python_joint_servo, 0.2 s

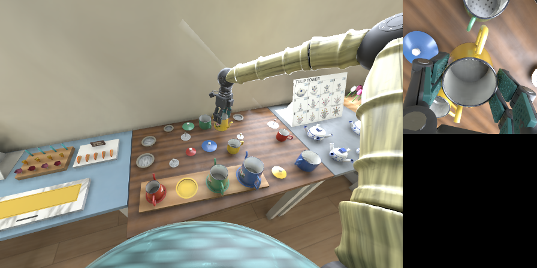R joints 119 28 45 94 -63 -61 5, 804 -142 945, 0 0 -100, 69 -72 0, 69. Torso joints 639. Base. Camera 132 -3 1489, 70 -2 -71, -3 -100 0
arm.servo_j([2.075, 0.487, 0.793, 1.636, -1.102, -1.070, 0.082])
arm.gripper.move(0.069)
torso.move(0.639)
base.move(0.000, 0.000, 0.000)

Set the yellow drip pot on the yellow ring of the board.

arm.servo_j([2.078, 0.502, 0.818, 1.698, -1.139, -1.073, -0.019])
arm.gripper.move(0.059)
